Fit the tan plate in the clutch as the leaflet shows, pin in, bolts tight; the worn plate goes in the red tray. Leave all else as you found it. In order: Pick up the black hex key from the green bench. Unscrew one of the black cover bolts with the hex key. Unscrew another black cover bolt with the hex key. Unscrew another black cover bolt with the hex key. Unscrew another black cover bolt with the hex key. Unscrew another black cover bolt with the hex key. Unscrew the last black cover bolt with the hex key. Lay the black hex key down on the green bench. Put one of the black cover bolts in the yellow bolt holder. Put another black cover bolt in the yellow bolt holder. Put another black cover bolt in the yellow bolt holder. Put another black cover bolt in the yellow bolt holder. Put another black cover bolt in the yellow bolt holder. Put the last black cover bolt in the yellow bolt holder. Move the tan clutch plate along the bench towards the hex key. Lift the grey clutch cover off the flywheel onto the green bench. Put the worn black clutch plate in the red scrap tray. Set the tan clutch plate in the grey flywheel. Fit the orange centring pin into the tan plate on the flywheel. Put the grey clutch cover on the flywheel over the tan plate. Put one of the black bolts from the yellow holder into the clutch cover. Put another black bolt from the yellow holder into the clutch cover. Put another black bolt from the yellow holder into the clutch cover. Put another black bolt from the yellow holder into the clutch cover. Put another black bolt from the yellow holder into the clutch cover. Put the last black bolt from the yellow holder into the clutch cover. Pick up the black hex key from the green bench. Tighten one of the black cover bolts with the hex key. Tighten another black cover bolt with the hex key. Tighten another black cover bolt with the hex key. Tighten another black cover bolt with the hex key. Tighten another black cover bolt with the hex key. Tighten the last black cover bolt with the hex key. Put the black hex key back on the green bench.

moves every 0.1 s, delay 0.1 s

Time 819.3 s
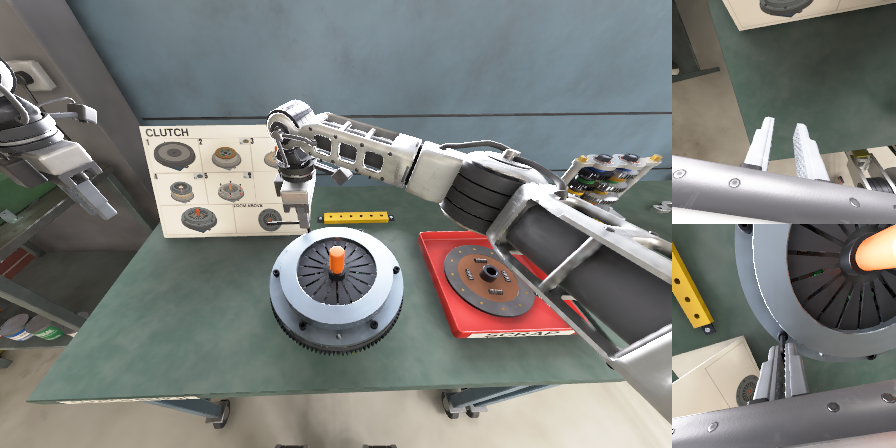C545 R483591338500600500495500400005e546542303 L395569324500600500594500465024e374532257 E500545

R500499500500486500500
R500501499500490500500
R500502500
R500503500
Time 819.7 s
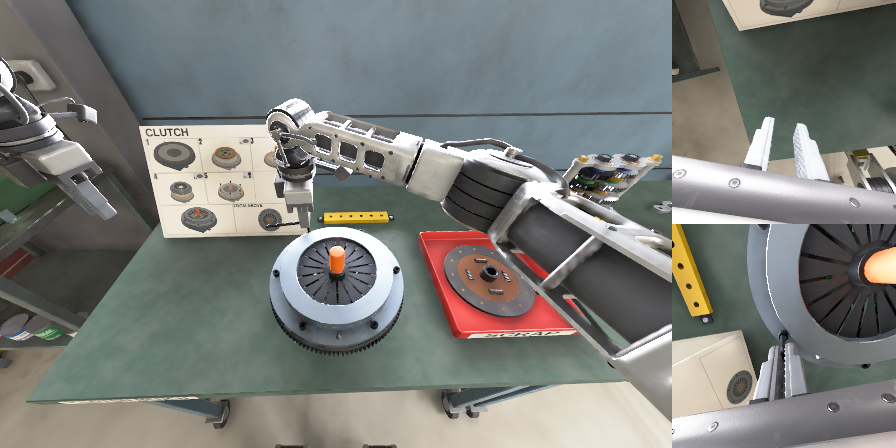C545 R483591338500600500508500400005e546542303 L395569324500600500594500465024e374532257 E500545

R500503500
hold
hold
R500501500
R500499500500498500500
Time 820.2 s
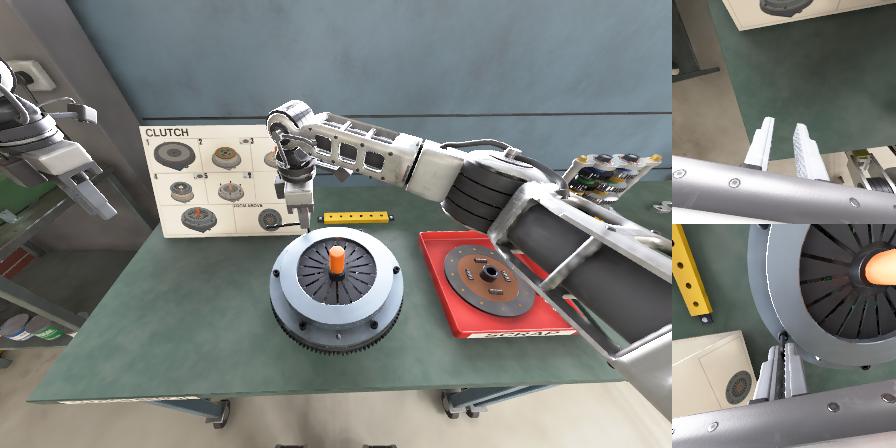C545 R483591338500600500509500400005e546542303 L395569324500600500594500465024e374532257 E500545

R500498500500492501500
R500499499500487501500
R500501499500490500500
R501502500
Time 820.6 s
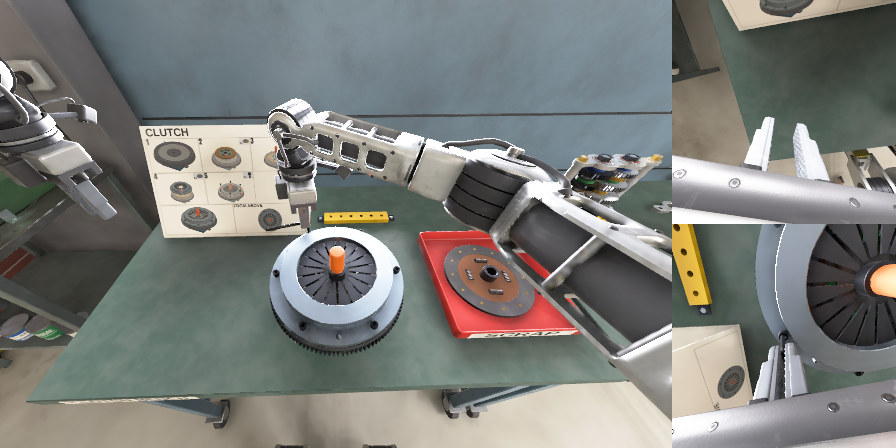C545 R483591338499600500522500403005e546542303 L395569324500600500594500465024e374532257 E500545

R500503500
R500503500
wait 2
R500501500
R500499500500499500500
R500498500500493500500
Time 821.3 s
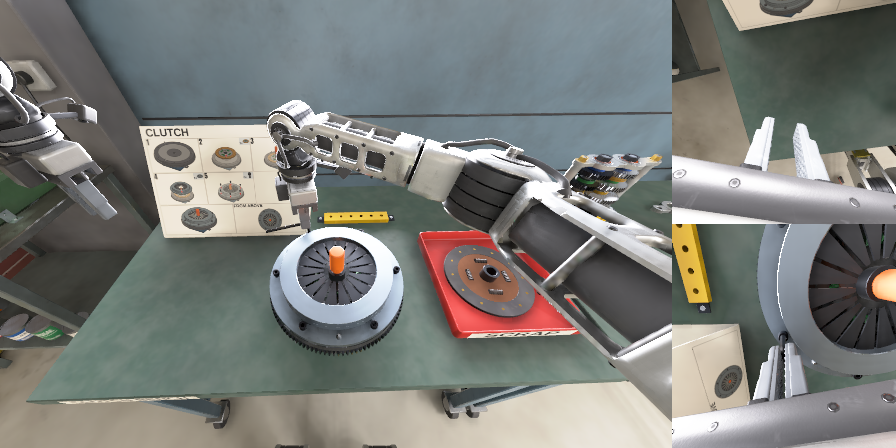C545 R483591338500600500523500403005e546542303 L395569324500600500594500465024e374532257 E500545

R500499499500487500500
R501501499500490500500
R500502500500496500500
R500503500
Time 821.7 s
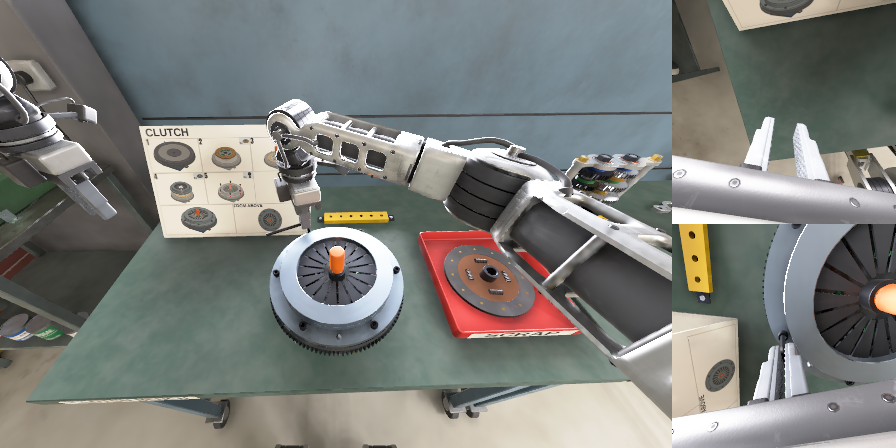C545 R484591337500600500536500407005e547542303 L395569324500600500594500465024e374532257 E500545

R500503500
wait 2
R500501500
R500499500500499500500
R500498500500493500500
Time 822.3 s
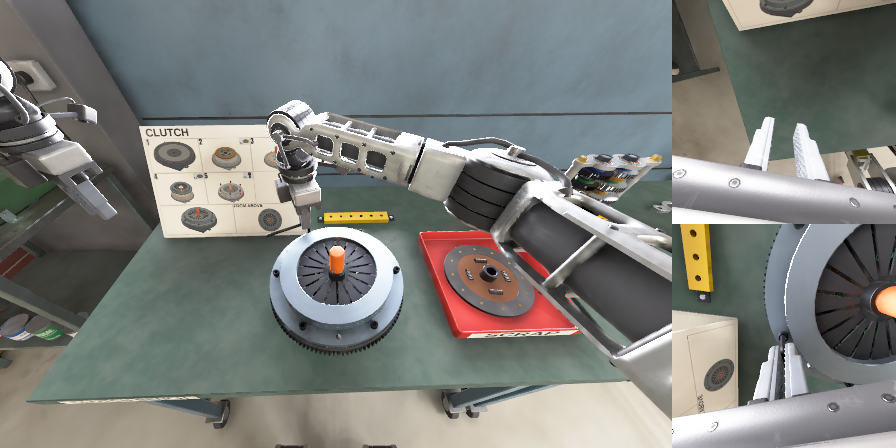C545 R483591337500600500536500407005e547542303 L395569324500600500594500465024e374532257 E500545

R501499499500487500500
R501501499500490500500
R500502500
R500503501
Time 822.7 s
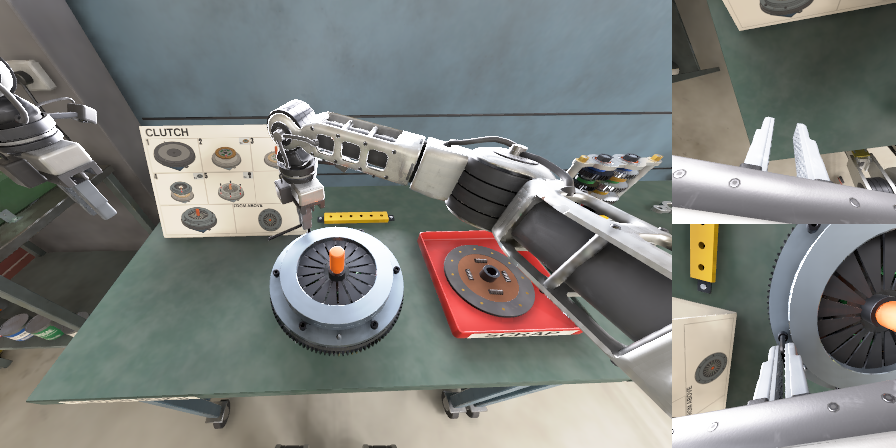C545 R484591337500600500549500413005e547541303 L395569324500600500594500465024e374532257 E500545

R500503500
hold
hold
R500501501
R500499500499499500500
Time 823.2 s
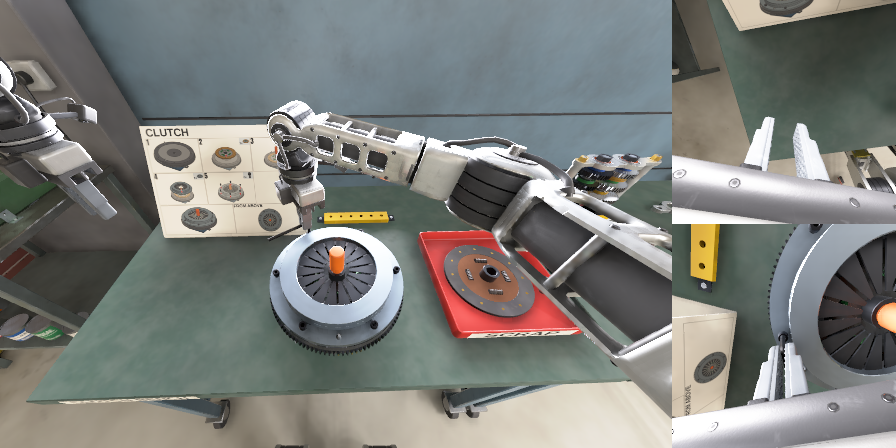C545 R484591337500600501549501413005e547541304 L395569324500600500594500465024e374532257 E500545

R500498500500492500500
R500499500500486500500
R501501500500490500500
R500502500
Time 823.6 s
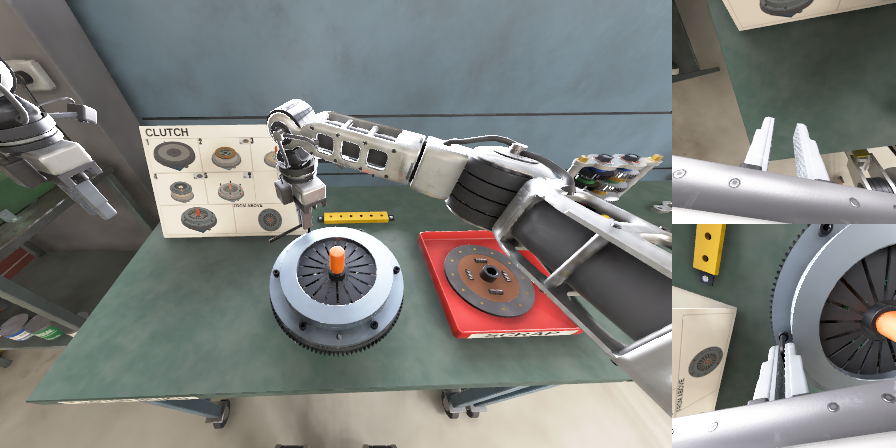C545 R484591337500600500559500420005e547541303 L395569324500600500594500465024e374532257 E500545

R500503500
R500503500
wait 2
R500501500
R500499500500499500500
R500498500500492500500
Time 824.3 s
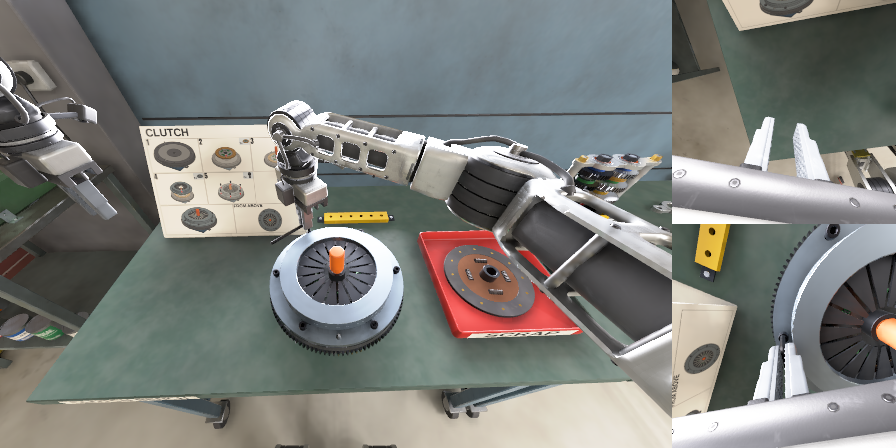C545 R484591337500600500560500420005e547541303 L395569324500600500594500465024e374532257 E500545

R501499499500487500500
R501501499500490500500
R500502500
R500503500
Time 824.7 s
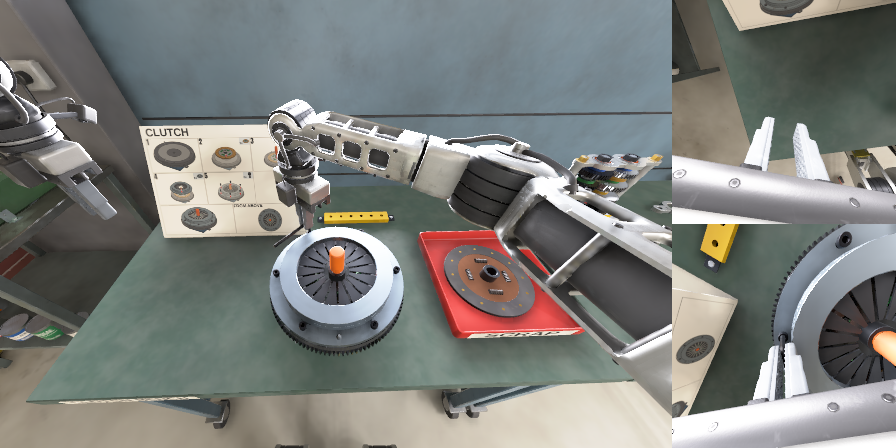C545 R484591337500600500571500430005e548541304 L395569324500600500594500465024e374532257 E500545

R500503500
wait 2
R500501500
R500499500499499500500
R500498500499493500500
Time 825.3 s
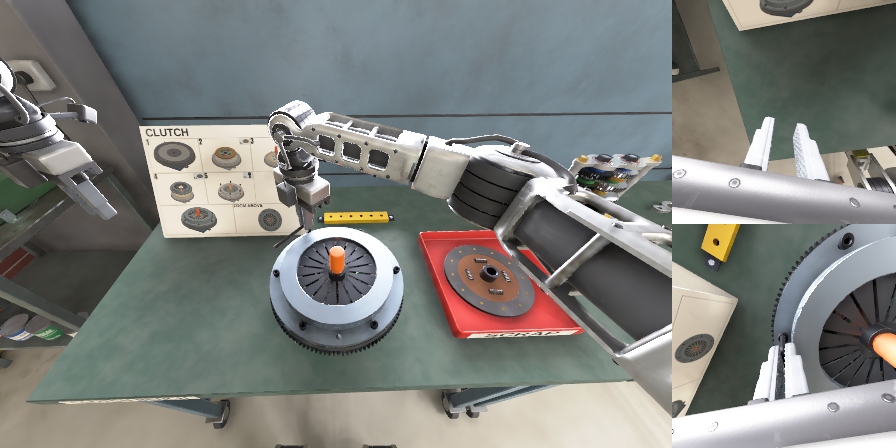C545 R484591337500600500571500430005e548541304 L395569324500600500594500465024e374532257 E500545

R500499500500487500500
R501501500501490500500
R501502500
R500503500
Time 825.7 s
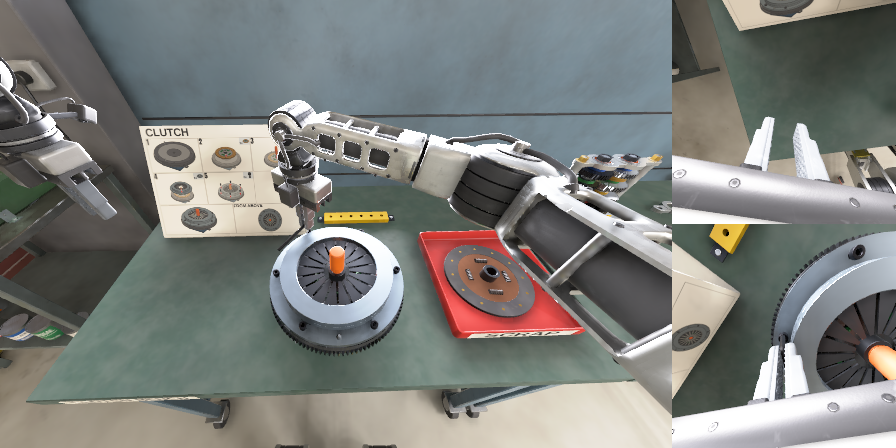C545 R484591337500600500580500440005e548540304 L395569324500600500594500465024e374532257 E500545

hold
R500504500
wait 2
R500501500
R500499500499498500500
R500498499499492500500
